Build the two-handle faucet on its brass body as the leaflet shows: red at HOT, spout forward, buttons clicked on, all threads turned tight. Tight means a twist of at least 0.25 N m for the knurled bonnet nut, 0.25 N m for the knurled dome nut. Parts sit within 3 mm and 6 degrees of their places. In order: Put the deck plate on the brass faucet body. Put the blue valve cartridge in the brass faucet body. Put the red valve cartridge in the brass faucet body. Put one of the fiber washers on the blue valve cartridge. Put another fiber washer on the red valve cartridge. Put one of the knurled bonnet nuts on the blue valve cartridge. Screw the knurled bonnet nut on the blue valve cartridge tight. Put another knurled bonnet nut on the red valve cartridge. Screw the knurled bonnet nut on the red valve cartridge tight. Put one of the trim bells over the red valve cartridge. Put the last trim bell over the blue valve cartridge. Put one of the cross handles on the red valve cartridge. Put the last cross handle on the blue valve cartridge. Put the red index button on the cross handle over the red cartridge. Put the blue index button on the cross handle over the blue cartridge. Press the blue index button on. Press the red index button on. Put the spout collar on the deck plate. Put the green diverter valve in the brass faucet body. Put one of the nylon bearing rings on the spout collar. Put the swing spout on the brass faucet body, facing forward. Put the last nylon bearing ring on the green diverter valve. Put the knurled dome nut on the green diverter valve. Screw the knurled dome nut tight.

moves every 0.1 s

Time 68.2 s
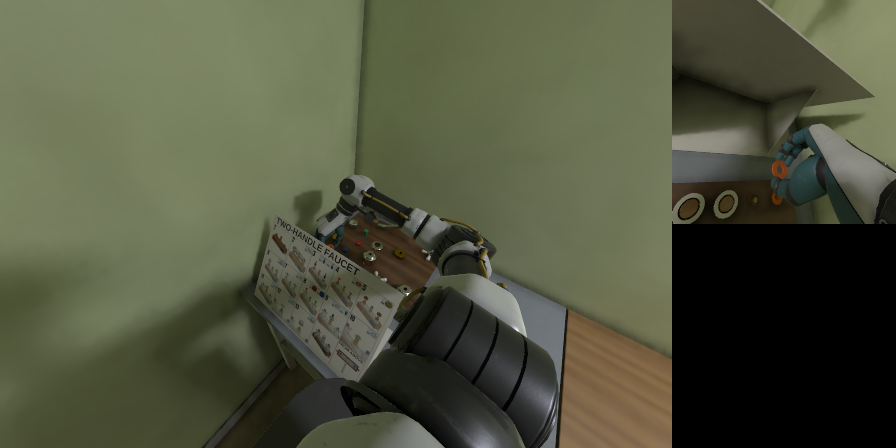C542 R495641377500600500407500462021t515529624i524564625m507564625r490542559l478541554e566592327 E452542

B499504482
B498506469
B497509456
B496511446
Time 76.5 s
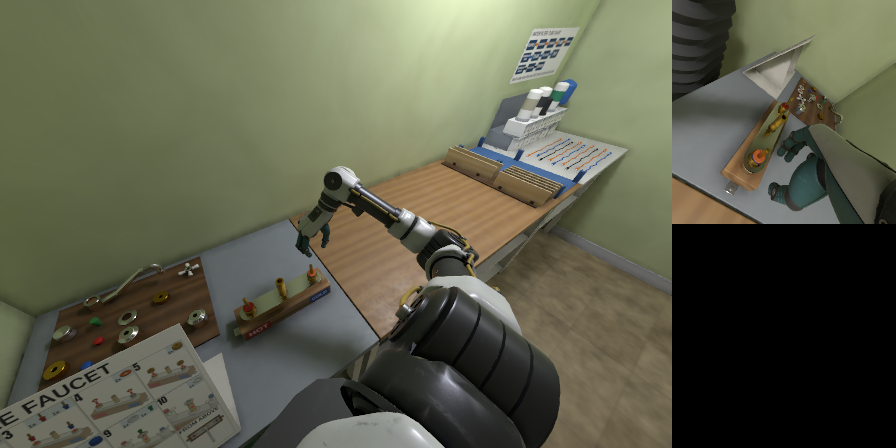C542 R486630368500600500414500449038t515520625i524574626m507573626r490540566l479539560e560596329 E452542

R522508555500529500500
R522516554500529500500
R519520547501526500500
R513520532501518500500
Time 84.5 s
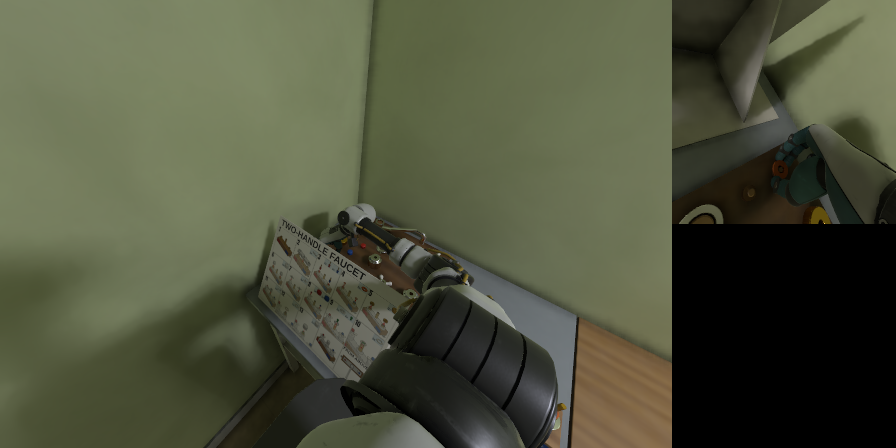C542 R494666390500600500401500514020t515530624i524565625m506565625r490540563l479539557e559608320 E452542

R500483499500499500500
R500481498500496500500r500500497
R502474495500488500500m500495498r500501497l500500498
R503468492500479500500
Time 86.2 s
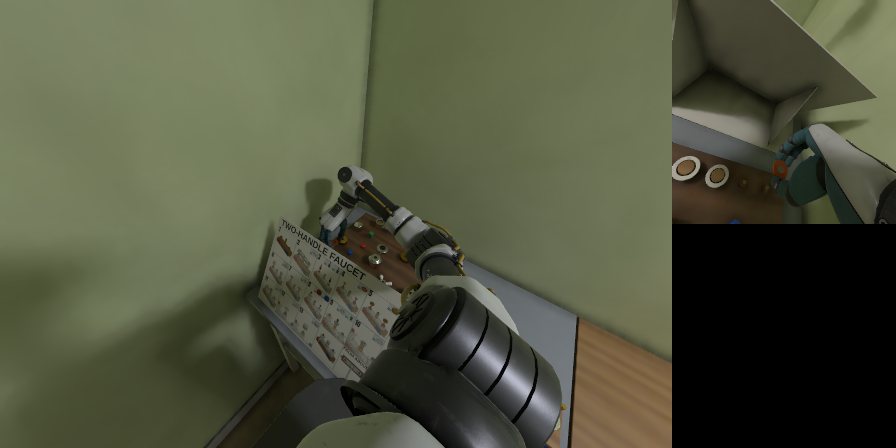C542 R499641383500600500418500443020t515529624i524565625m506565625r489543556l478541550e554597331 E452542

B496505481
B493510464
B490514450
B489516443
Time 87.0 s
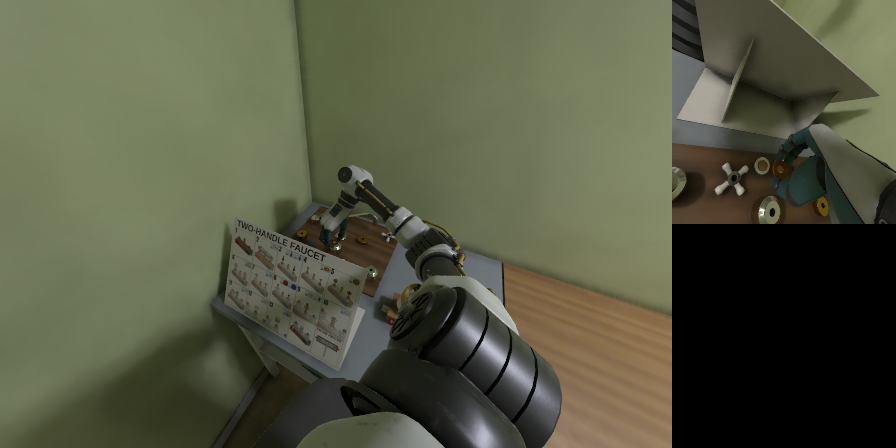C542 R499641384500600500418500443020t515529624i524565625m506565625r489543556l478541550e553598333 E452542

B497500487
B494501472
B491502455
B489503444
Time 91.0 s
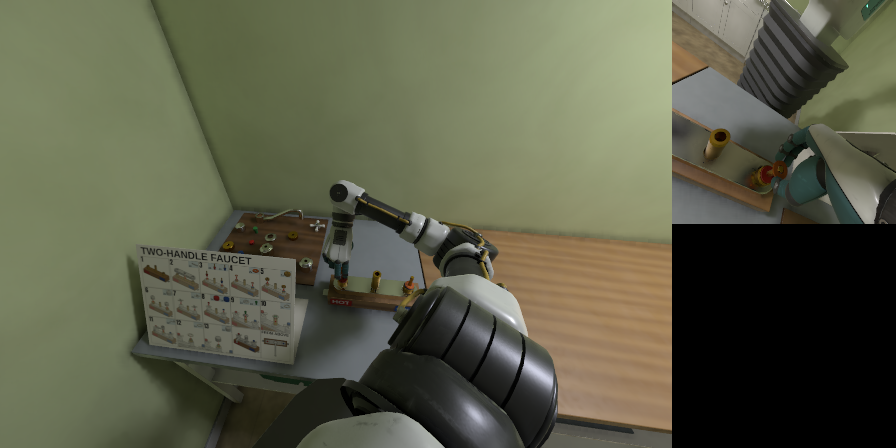C542 R505639351500600500479500402020t515529624i524564625m506564625r490543557l478542552e567593327 E452542

hold
hold
R500506499
R500513499
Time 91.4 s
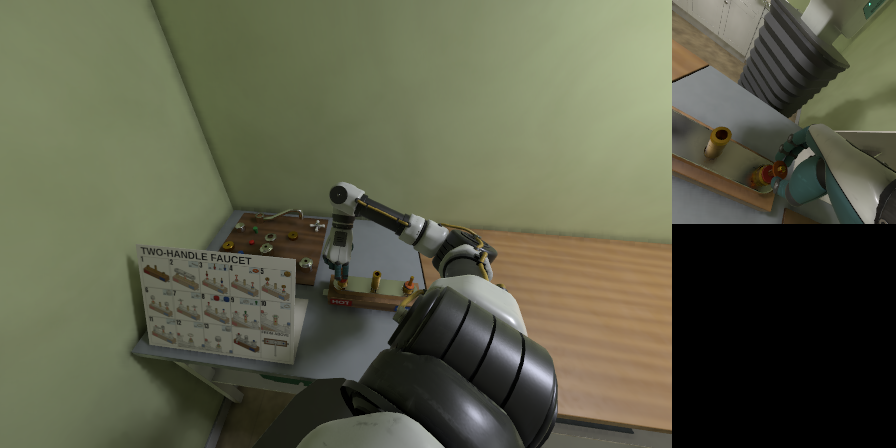C542 R505641351500600500479500402020t515529624i524564625m506564625r490543557l478542552e567594326 E452542

R499515499
R499513499
R499511499
R500508499t501507499i499498500m500496499
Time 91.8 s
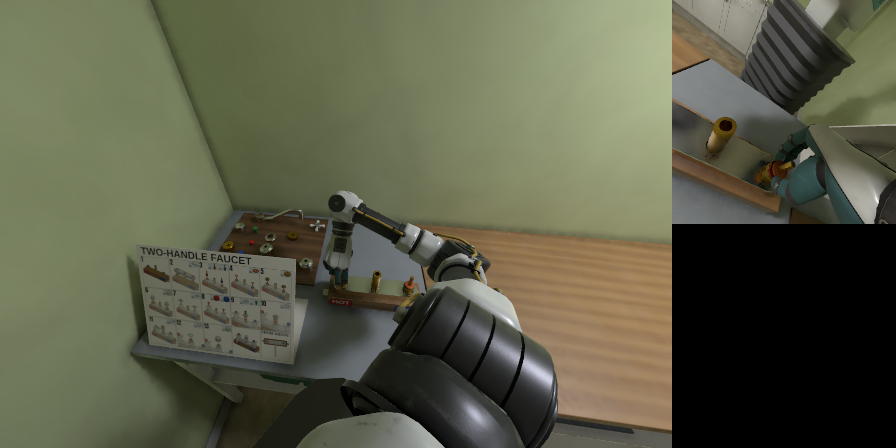C542 R505647351500600500479500402020t515529624i524564625m506564625r490543557l478542552e565599324 E452542

Rt500502500i500499500m500499500
Rt500499500i500501500m500501500
Rt500497499i500503499m500504500
Rt500496499i500506500m500506500
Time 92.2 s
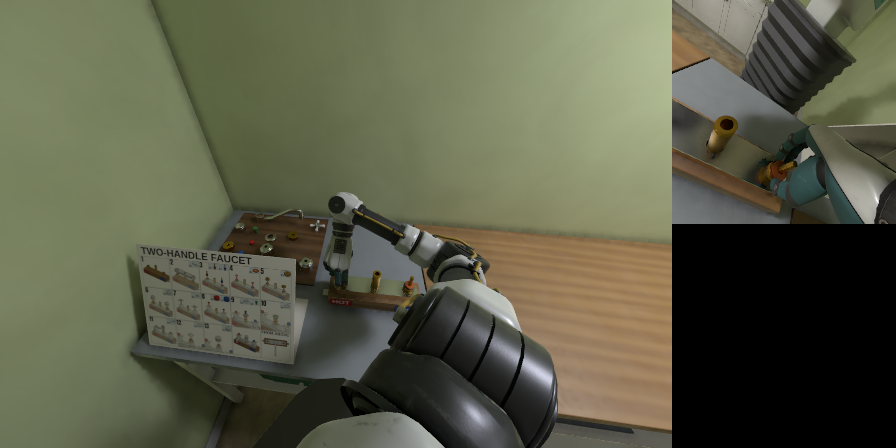C542 R505647351500600500479500402024t515526624i524565625m506566625r490543557l478542552e564600323 E452542

Rt500495499i500506500m500508500r500500503l500500502
R499499499t500497500m500505500r500498506l501498505
Rm500501500r500499504l500499503
Rr500497504l501497504
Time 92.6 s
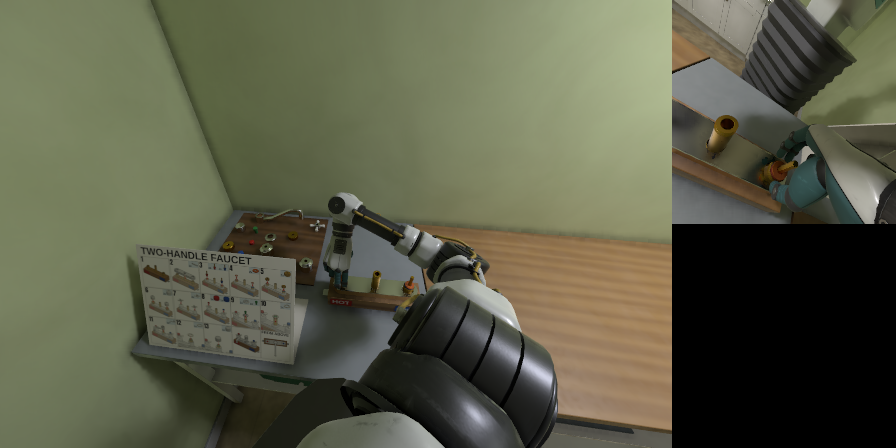C542 R505648351500600500479500402034t515522624i524571625m506571625r490542562l478540555e564600323 E452542

Rr500498503l501498503
Rr500499503l501499503
Rr500500502
Rr500500502
R499497499r500500501l500500501
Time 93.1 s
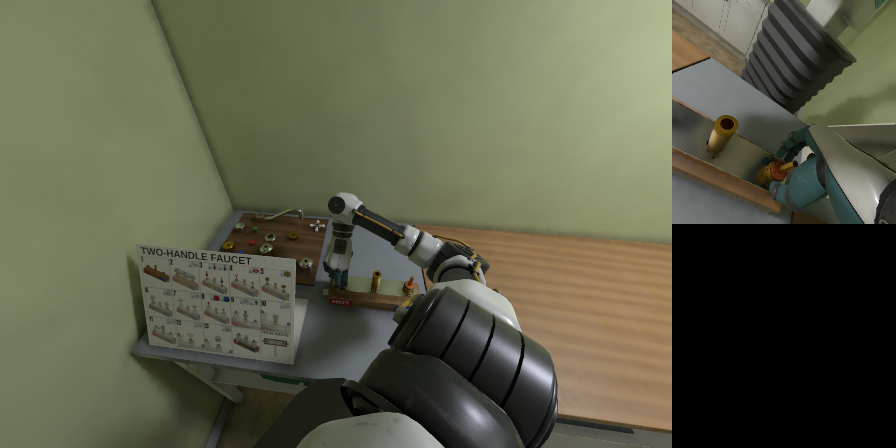C542 R505647351500600500479500402033t515522624i524571625m506571625r490540566l479539559e564600323 E452542

R499488499
R499477499t500493500i500507500m500507500
R499469501500502500500t500491500i500509500m500509500
R496466503500505500500
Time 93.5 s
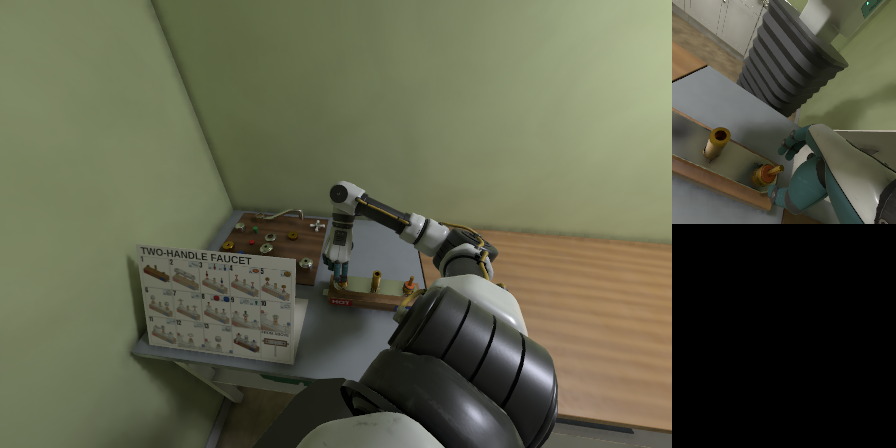C542 R505637352500600500477500403047t515516624i524578625m506578625r490540566l479539560e567593326 E452542

R490474511500512500500
R484485519500520501500
R479494525500526501500
R477499528500529500500
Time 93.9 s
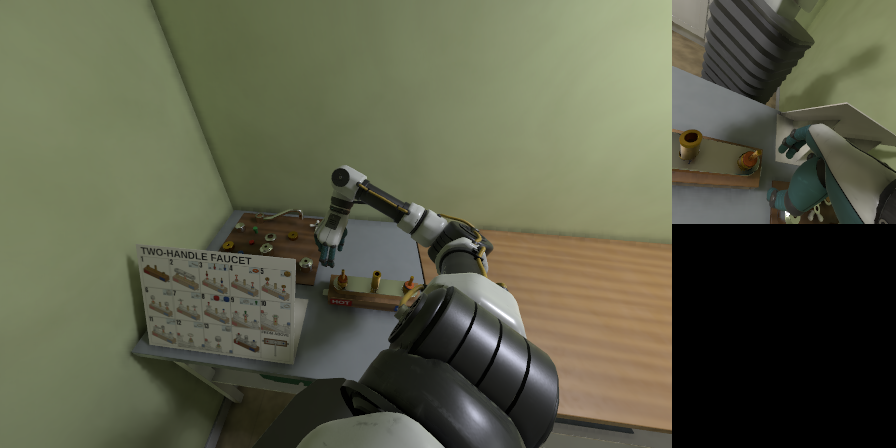C542 R499632359500600500452500412051t515514624i524580625m506580625r490540566l479539560e565591329 E452542

R477503528500531500500
R476505529501532500500
R477506528501531500500
R477507528501531500500
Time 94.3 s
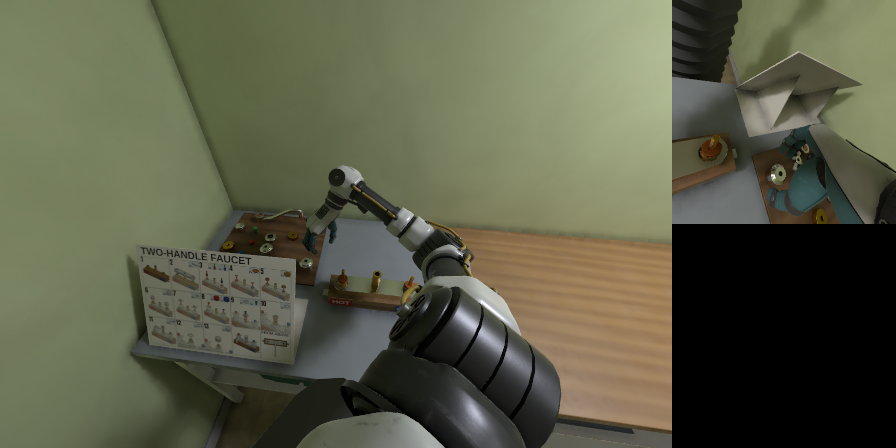C542 R488635374500600499414500448051t515514624i524580625m506580625r490540566l479539560e558597329 E452542

R477508528501530500500
R476508529501531500500
R476509529501531500500
R477510528501530500500
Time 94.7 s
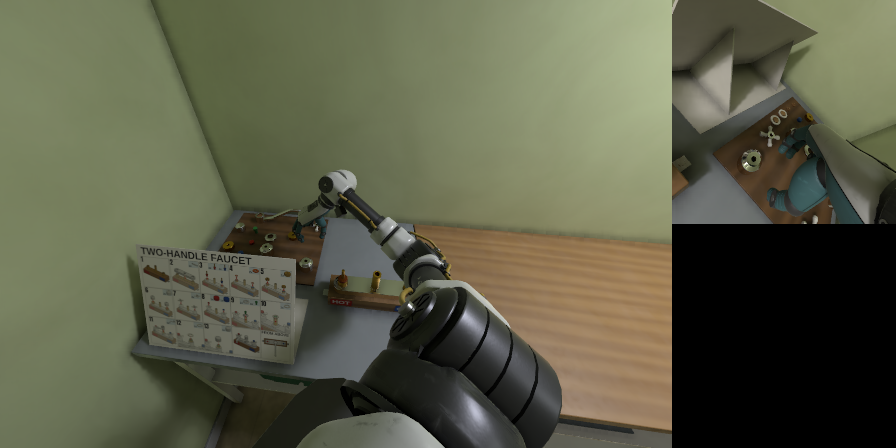C542 R478639387500600499400500492051t515514624i524580625m506580625r490540566l479539560e548604328 E452542

R477511528501531500500
R477512528501531500500
R477512528501531500500
R476513528502531500500
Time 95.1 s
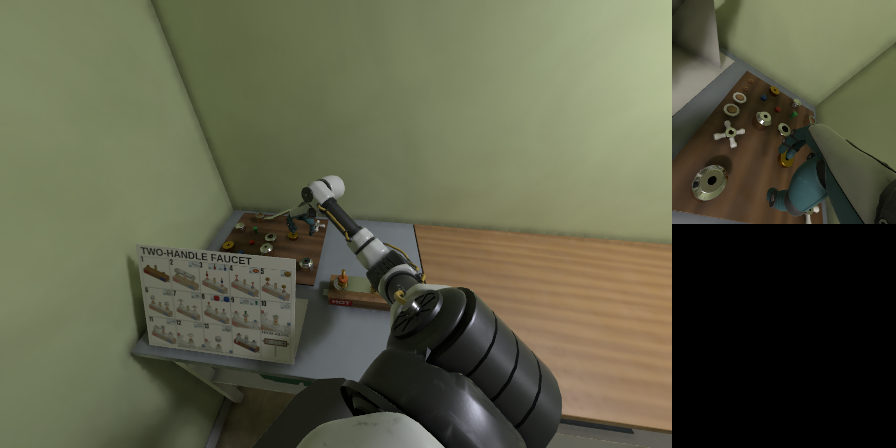C542 R468645400499600499408500538051t515514624i524580625m506580625r490540566l479539560e532611326 E452542

R477514528502531499500
R477515528501531499500
R478515527501529500500
R480516524501527500500
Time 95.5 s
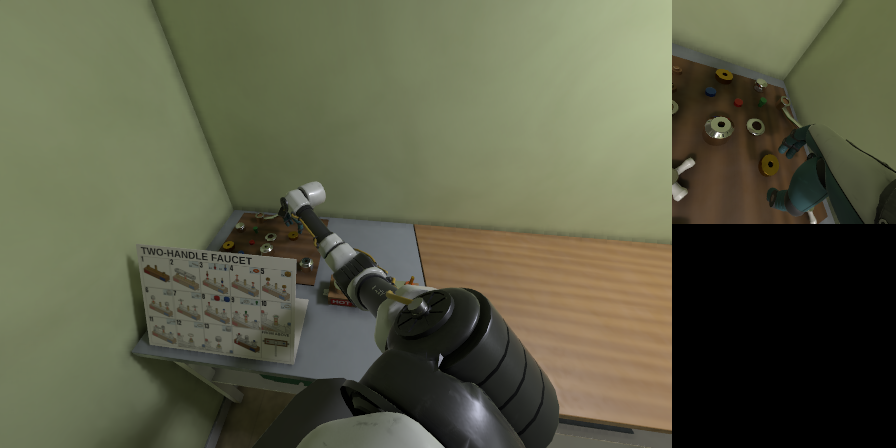C542 R458652413499600499433500575051t515514624i524580625m506580625r490540566l479539560e513612324 E452542

R486516516501519499500
R492513508502511499500
R497507503502505499500
hold
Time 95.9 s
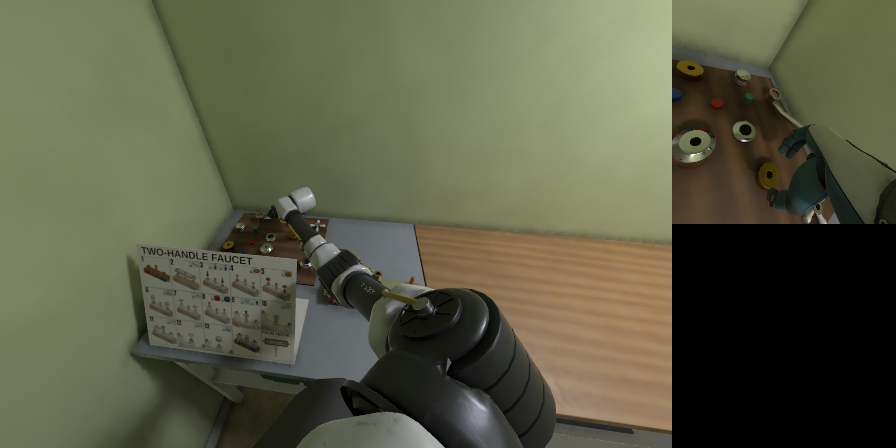C542 R455657417500600500445500584051t515514624i524580625m506580625r490540566l479539560e503609324 E452542

hold
hold
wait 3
R501498498
hold
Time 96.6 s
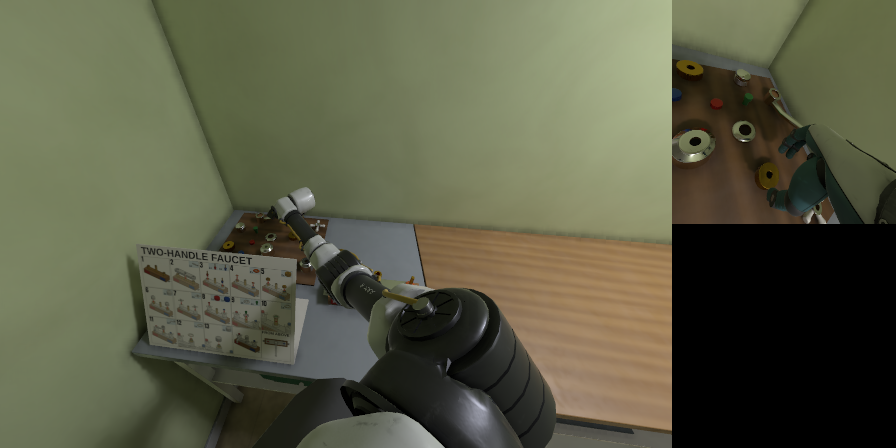C542 R455657417500600500445500584051t515514624i524580625m506580625r490540566l479539560e503609324 E452542

R501497498
hold
hold
hold
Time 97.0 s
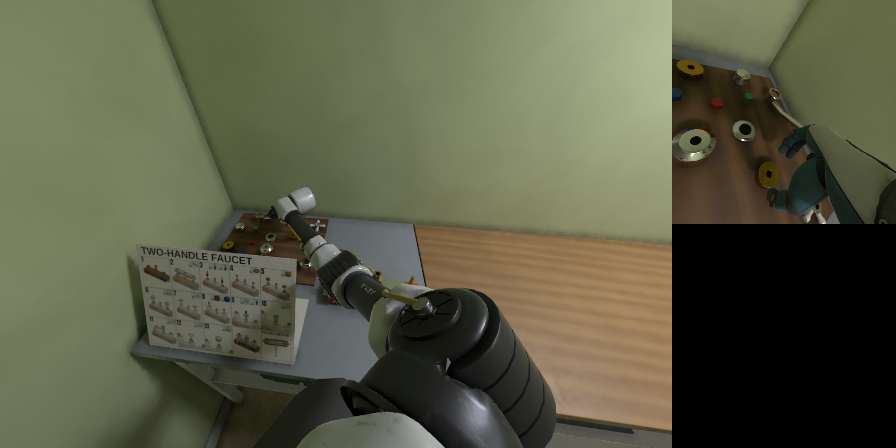C542 R455657416500600500445500584051t515514624i524580625m506580625r490540566l479539560e503609324 E452542

R500506498
R501513498
R501517498
R500515498
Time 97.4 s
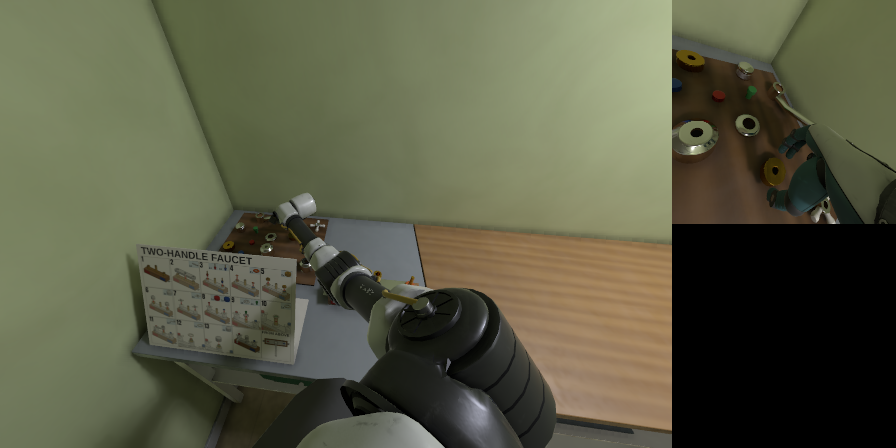C542 R456663416500600500445500584051t515514624i524580625m506580625r490540566l479539560e503609324 E452542

R500512498500501500500
R500508498t500506500i500495500m500495500
R500504498500500500500
Rt500506500i500495500m500495500
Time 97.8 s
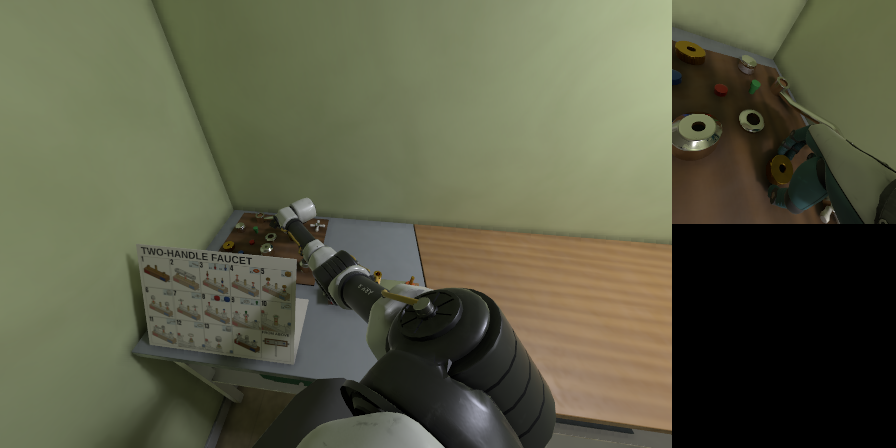C542 R455667416500600500446500584042t515518624i524575625m506575625r490540566l479539560e501609324 E452542

Rt500504500i500496500m500495500
Rt500503500i500496500m500496500
Rt500499500i500501500m499500500
Rt501504499i499499500m500499499r500500499l500501499
Rt501505499r500500497l501500498
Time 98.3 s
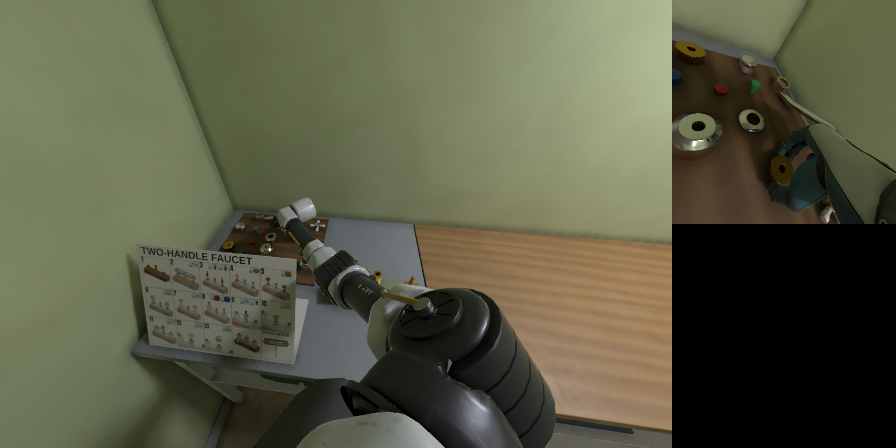C542 R456667416500600500446500584037t515521624i524573625m506573625r490540565l479539559e501608324 E452542

R501496498i500498500m500498500l501500497
R501487497500498500500t500504500i500497500m500497500r500500497l501500497
R502477494500495500500t500505500r500500497
R506468486500487500500t500506499i500496499m500496499r500500497l500500498
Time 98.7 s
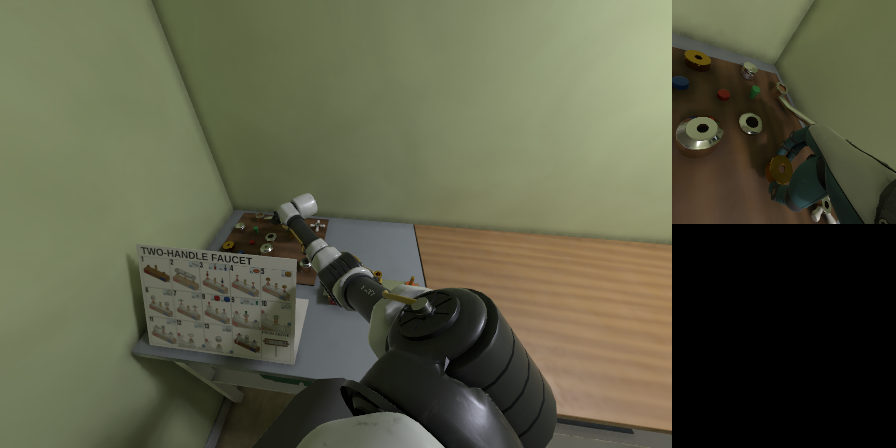C542 R456661415500600500441500581036t515522624i524572625m506572625r490540562l479539556e504610323 E452542

R509462476500477500500t500508499r500500497l500500498
R511461471500471500500t500509498i499496499m500496499r500500497l500501498
R512465468500468500500t500510498l500501498
R512471468499468500500r500501498l500501498
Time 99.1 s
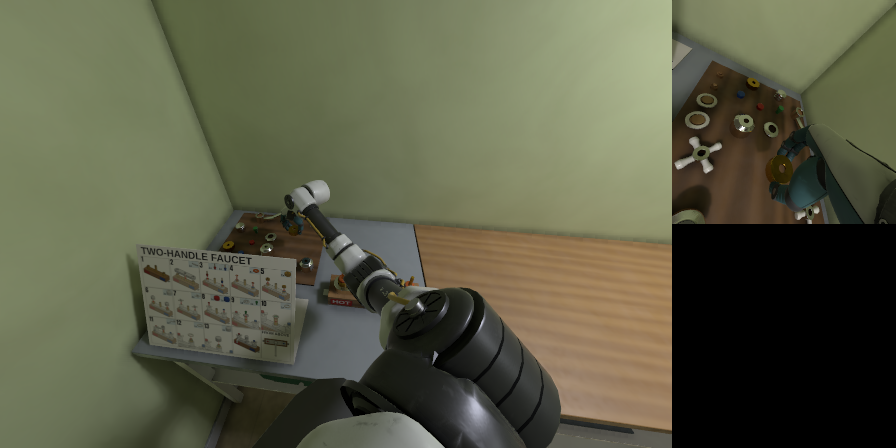C542 R461646403500600501412500548035t515523624i523572625m506572625r490540559l479540553e519613324 E452542

R511475470499470500500t501510498i500494499m500494498
R508485477499477501500
R505493485499485501500r500501499l500501499
R503498492499492500500
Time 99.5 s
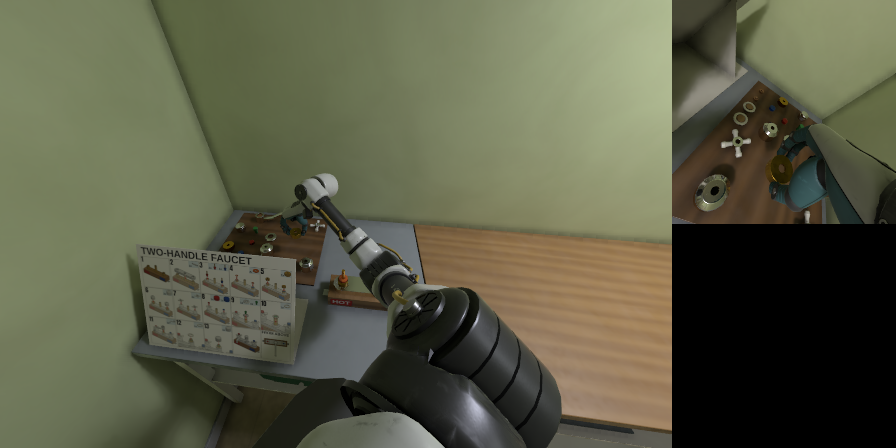C542 R464641394500600500402500520034t515522624i524572625m506571625r490541557l478541552e528612326 E452542

hold
Rr499501499l500501499
hold
R500497498
B500501494
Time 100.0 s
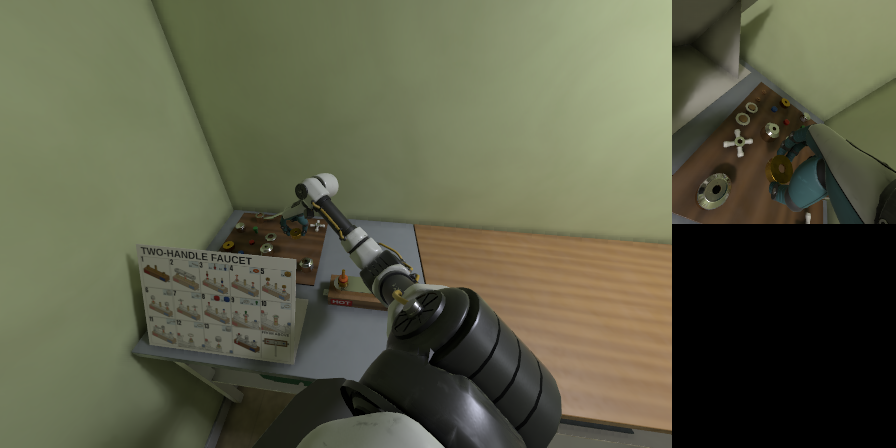C542 R464641394500600500402500519034t515522624i524572625m506571625r490542556l478542551e529611326 E452542

B500503484
B499505471
B499507459
B499508449
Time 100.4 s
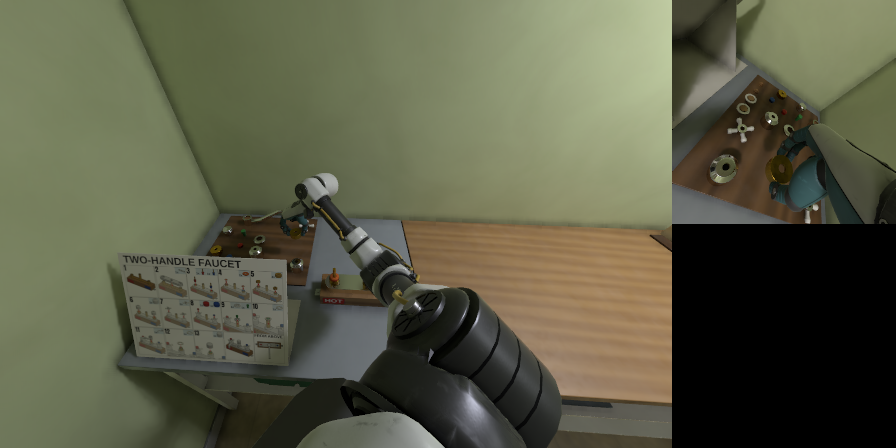C542 R464641394500600500402500519034t515522624i524572625m506571625r490542556l478542551e529611325 E452542

B498510441
B498511433
B499512429
B499512427
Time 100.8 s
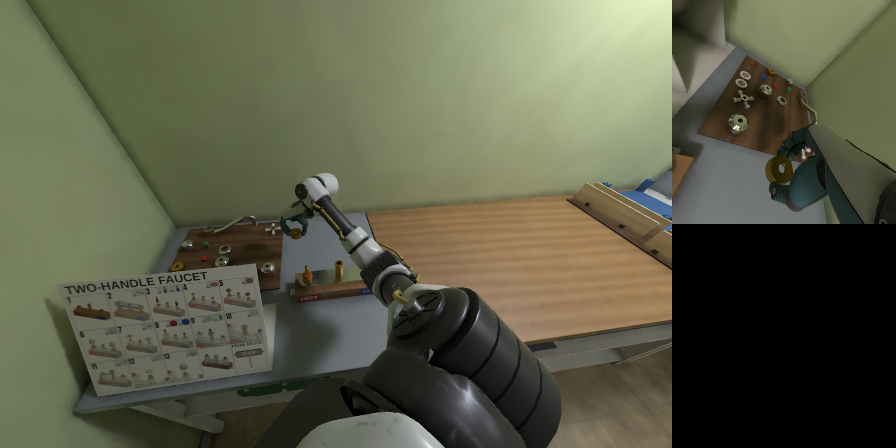C542 R464641394500600500402500519034t515522624i524572625m506571625r490542556l478542551e528611326 E452542

B498513424
B498513426
B498512429
B499511436
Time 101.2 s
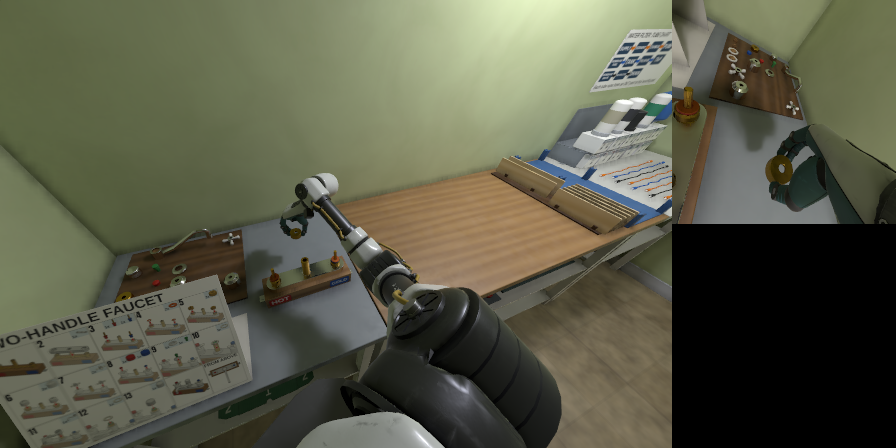C542 R464641394500600500402500519034t515522624i524572625m506571625r490542556l478542551e529611326 E452542

B499509444
B499508454
B499506462
B499504475
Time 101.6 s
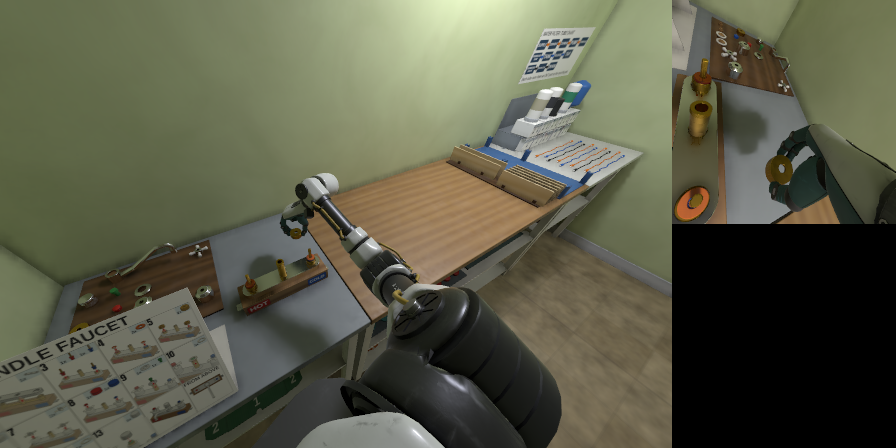C542 R464641394500600500402500519034t515522624i524572625m506571625r490542556l478542551e529611326 E452542

B499502487
hold
hold
R500497498500499500500 B500500500
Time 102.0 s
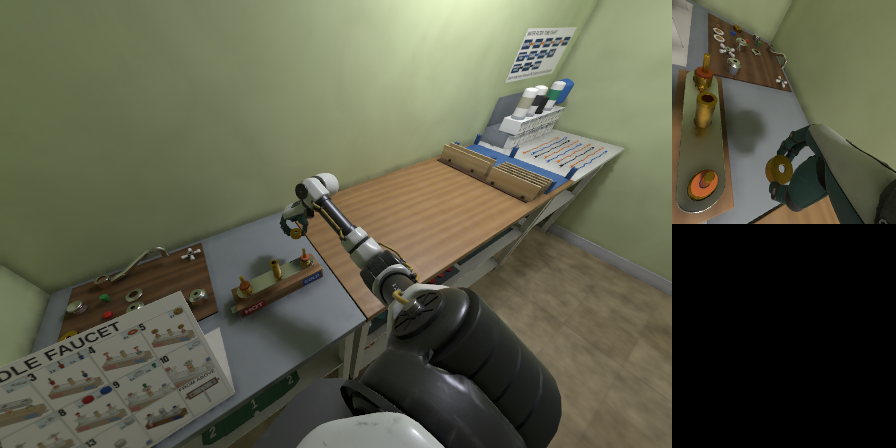C542 R464641394500600500402500519034t515522624i524572625m506571625r490542556l478542551e529611326 E452542

R501491494500495500500
R504485488500490500500
R508482481500482500500
R511483475500475500500
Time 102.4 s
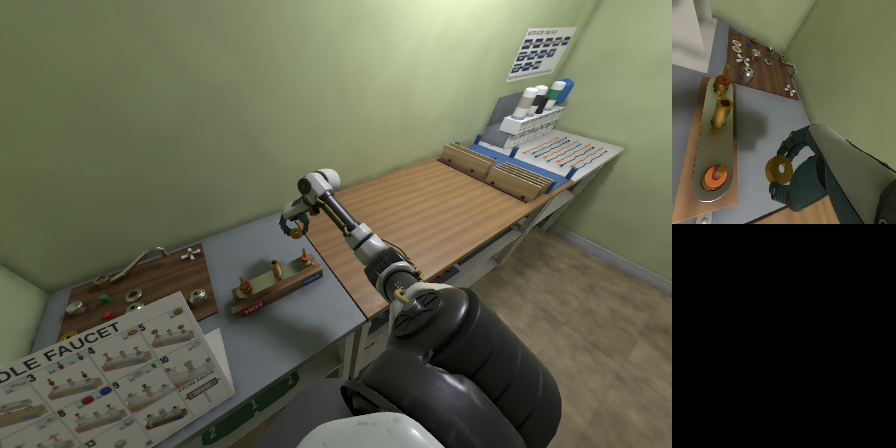C542 R466637389500600500400500503034t515522624i524572625m506571625r490542556l478542551e532609328 E452542

R512485472500472500500
R512488470500470500500
R512491470500470500500
R511494473500473499500
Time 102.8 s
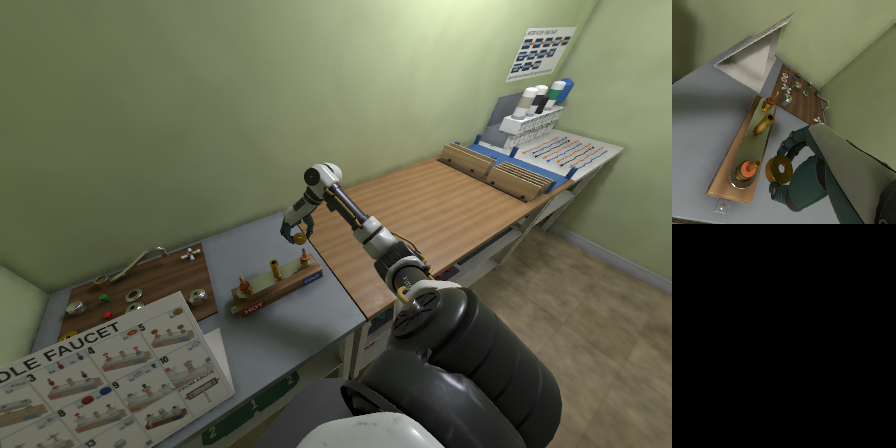C542 R471632378500600501408500460034t515522624i524572625m506571625r490542556l478542551e537606329 E452542

R507500481499481499500
R504505488499489500500
R502504494499495500500
hold
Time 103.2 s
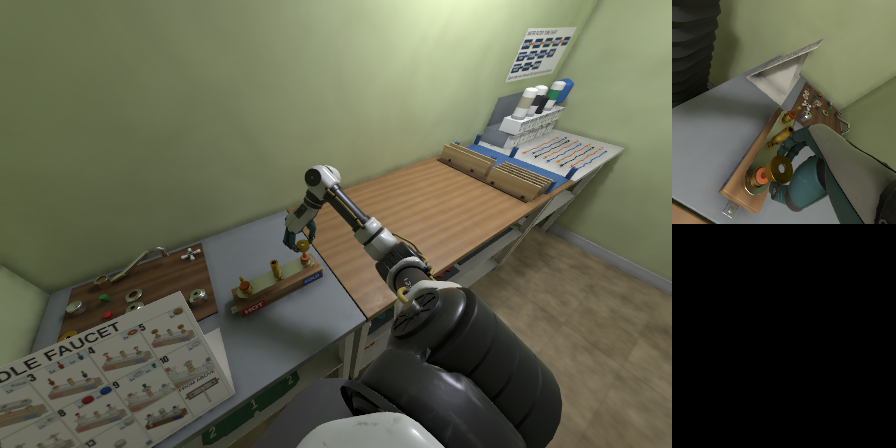C542 R474633372500600500418500443034t515522624i524572625m506571625r490542556l478542551e538607329 E452542

hold
hold
hold
R499499498
R499501498501500500500
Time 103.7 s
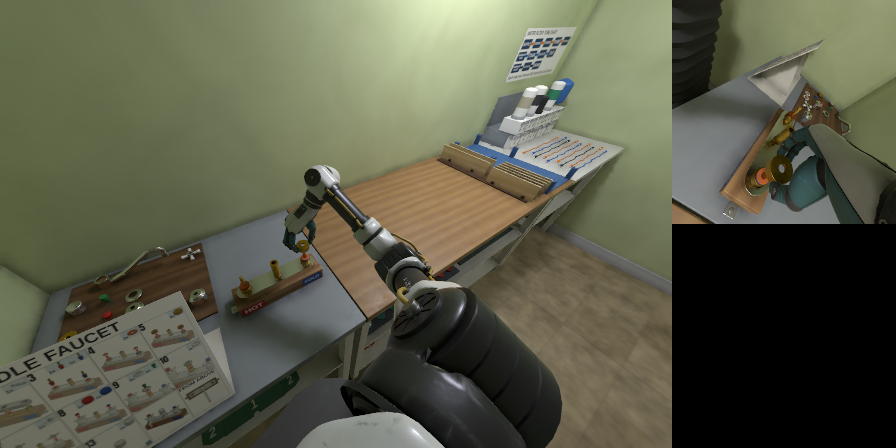C542 R473634372500600500418500443034t515522624i524572625m506571625r490542556l478542551e537607329 E452542

R500507499
R500511499
R500510499
R500507498
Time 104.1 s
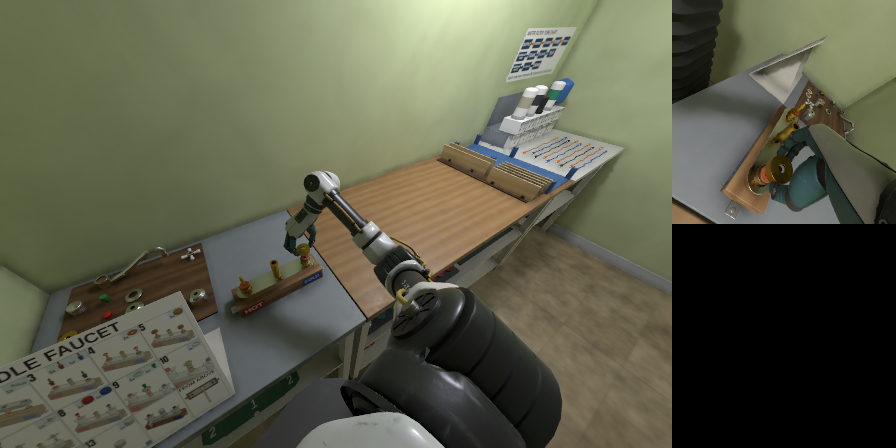C542 R473638372500600500418500443034t515522624i524572625m506571625r490542556l478542551e537609327 E452542

R500505498
R500504499
R500502499
hold
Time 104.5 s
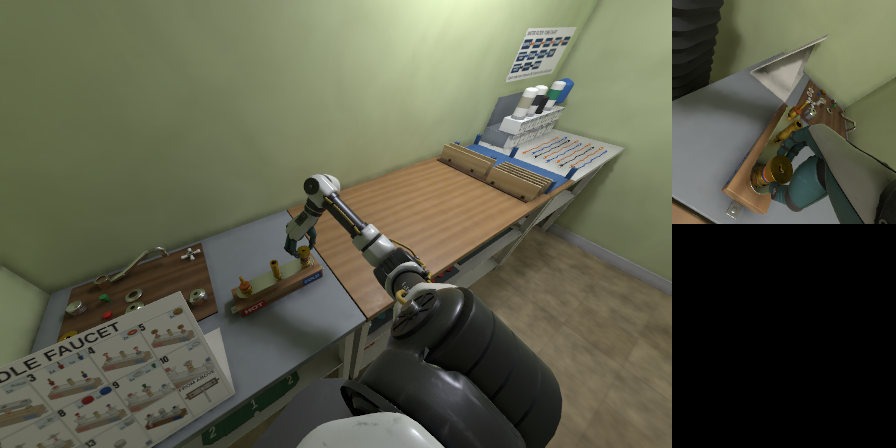C542 R473640372500600500418500443034t515522624i524572625m506571625r490542556l478542551e537610327 E452542

hold
hold
R500504498
R500510498
R500511498
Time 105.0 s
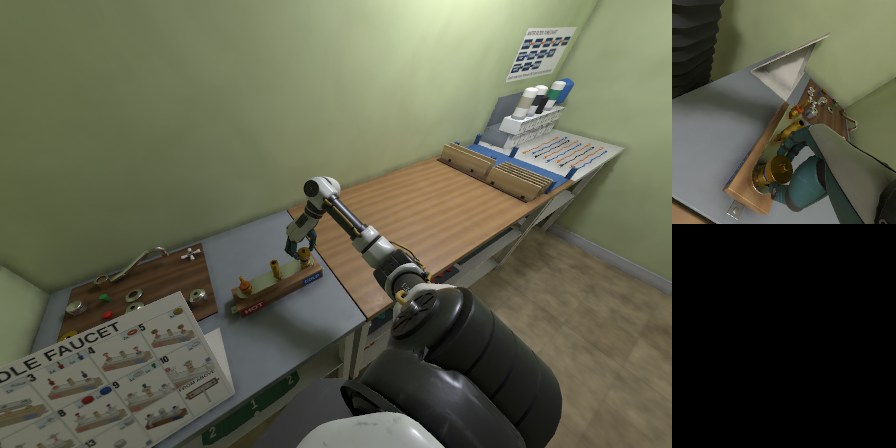C542 R473643372500600500418500443034t515522624i524572625m506571625r490542556l478542551e536611326 E452542

R500509499
R500507499
R500506499
hold
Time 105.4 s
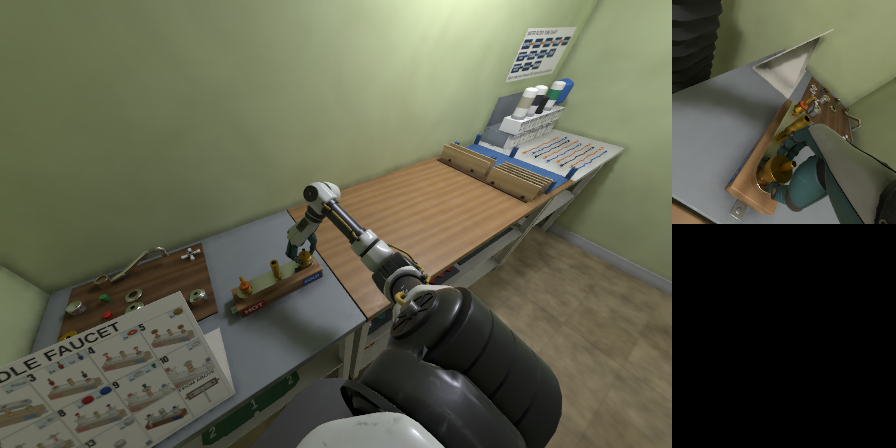C542 R473647372500600500418500443034t515522624i524572625m506571625r490542556l478542551e536612325 E452542

hold
R500499499500508501500t502514497i499493499m500494499r500501500
R500499499500517501500t502521495i498489498m500490498l501500501
R500499499500529500500t503524493i498488497m499489497
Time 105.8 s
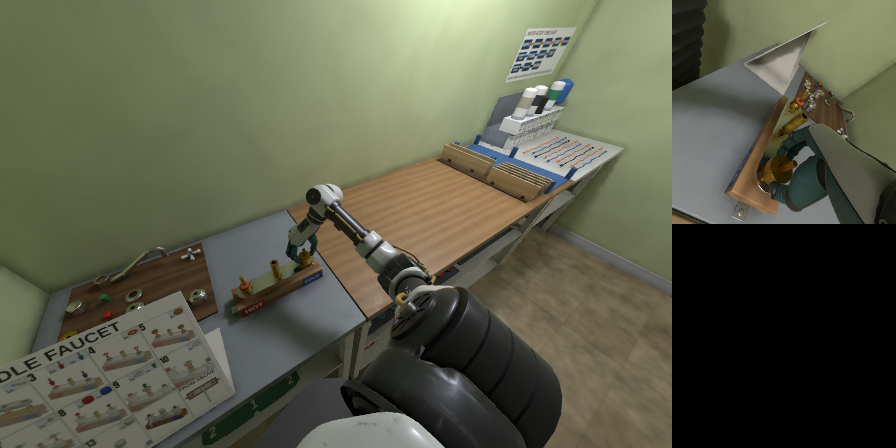C542 R473647372500600500412500453033t515523624i524572625m506571625r490543556l478542551e540612324 E452542

R500499499500540500500
R500499499500545500500t502522494i498489498
R499499499501547500500t502520495m500491497
R499499499501549500500t501519495i499489498l500500499
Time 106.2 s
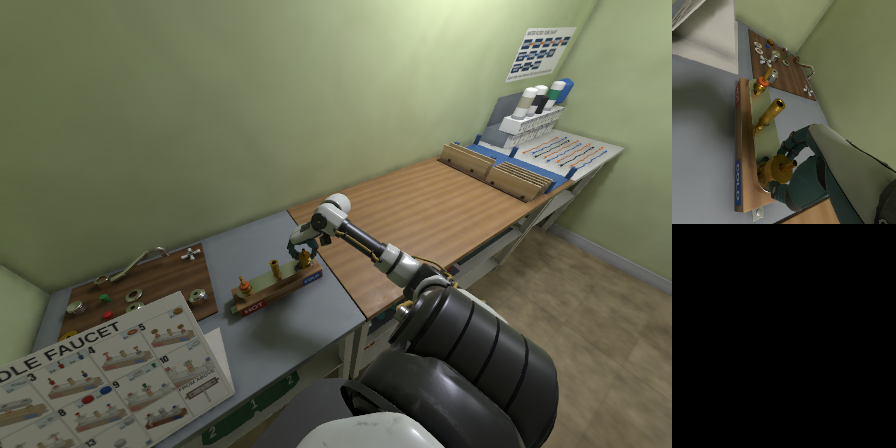C542 R473647372501600500401501516033t516523624i523572625m506570625r490543556l478542551e554614317 E452542

R499499499500549501500t501517496i499490498m500492498
R498499499500549501500t501516496i499491498m500493498
R498499500501551500500t501515496i499492498
R499499500501551499500t501515497i499493499m500494498
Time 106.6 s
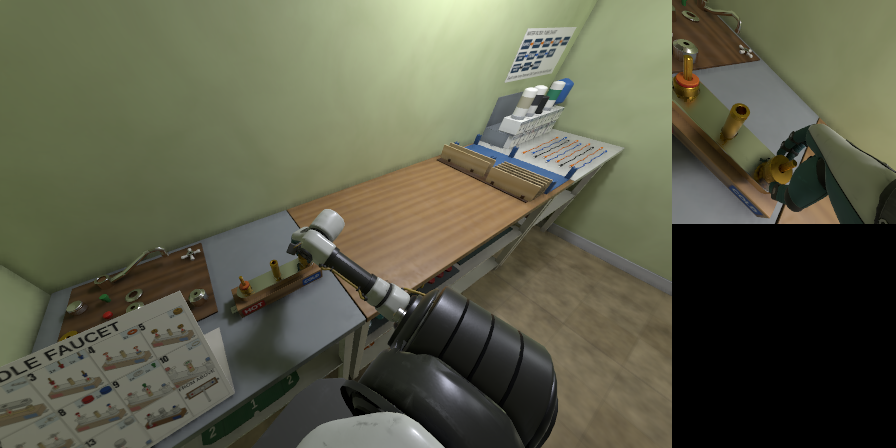C542 R473647372499600500431500573033t515522624i524571625m506570625r490543556l478542551e543627302 E452542

R499499500500551499500
R499499500500553500500t502517496i499492498m500493498
R499499500500554500500
R499499500500554499500t502517496i499493498m500494498
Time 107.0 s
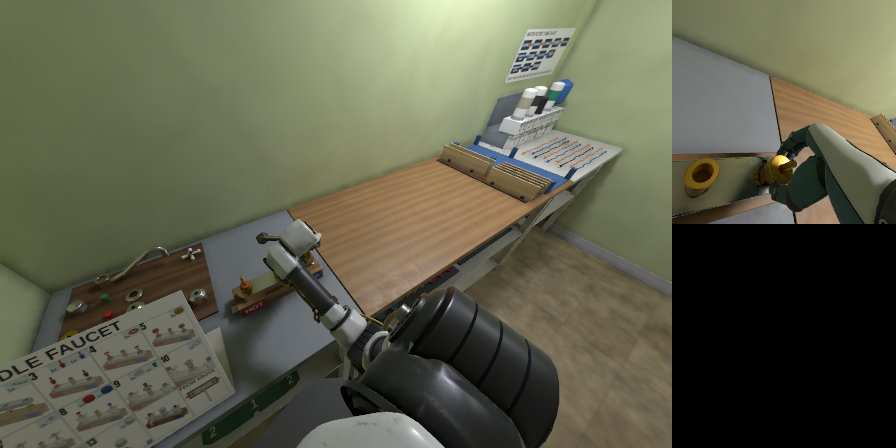C542 R474647373499600500512500599033t515522624i524570625m506570625r490543556l478542551e517633292 E452542

R499499500500550499500
R499499500500543499500t501511498i499496499m500496499
R499498500500531499500t501503500i500499500m500499500
R500498500500519499500t501499500i500502500m500501500
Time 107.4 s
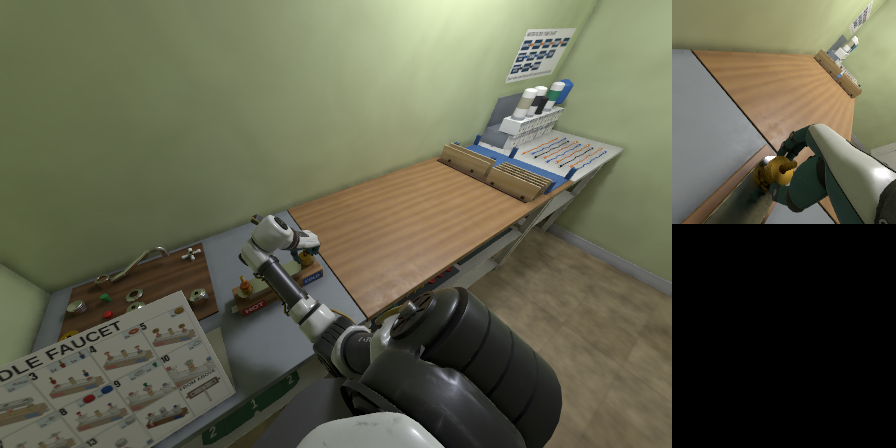C542 R474647373500600500568500573035t513521624i524570625m506570625r490543556l478542551e502629295 E452542

R500498499500502500500t502497500i500504500m500504500
R499498499500485500500t502495500i500506500m500507500r500500501l500500501
R500499499500471500500m500507500r500499502l500498504
R500499498500461499500i500503500m500504500r500498506l500499503
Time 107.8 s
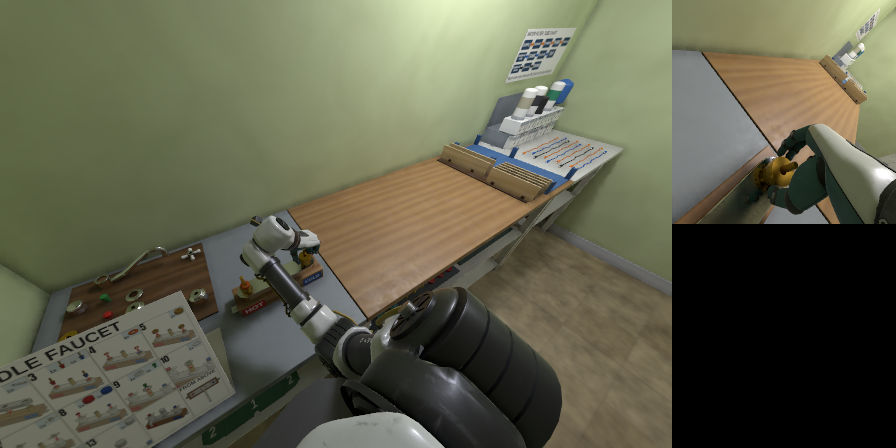C542 R474648373500600500554500584045t515516624i524576625m506577625r490542557l478542552e505631293 E452542

R500498498501454500500t501500500r500499504l500499504
R500498499501450500500t500501500
R501498499500449500500i500501500r500500502l501498504
R500498499500449500500
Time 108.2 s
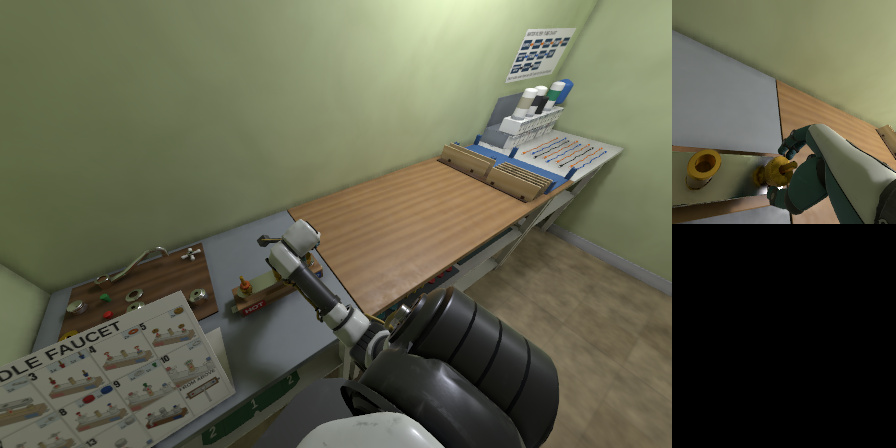C542 R474648373500600500484500599047t515516624i524577625m506578625r490541562l478540556e526633294 E452542

R499498499500450500500r500500502l501499503
R499498498500450500500r500500502
R499498498499450500500r500500502
R499499499499451500500l500500501
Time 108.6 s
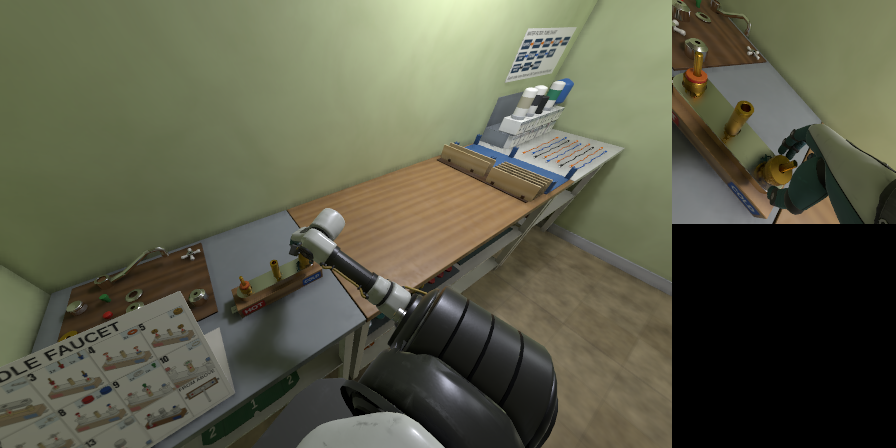C542 R473647372501600501421500561047t515516624i524578625m506578625r490541564l479539559e549623307 E452542

R499499500499452501500r500499501
R499498500499453501500r500499501
R500497500499453500500
R500497500499451500500t500502500i500498500m500498500
